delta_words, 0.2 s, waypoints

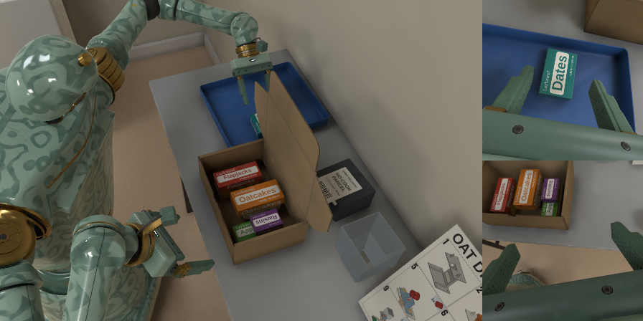R -97 760 402, 56 72 41, 60 0 -80, 110. L 52 914 950, 22 68 -70, -95 -1 -31, 67. Base. Camera 1005, 0 79 62, 100 0 0

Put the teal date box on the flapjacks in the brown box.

R right 0 L down 17 tipaway 0 B500500500
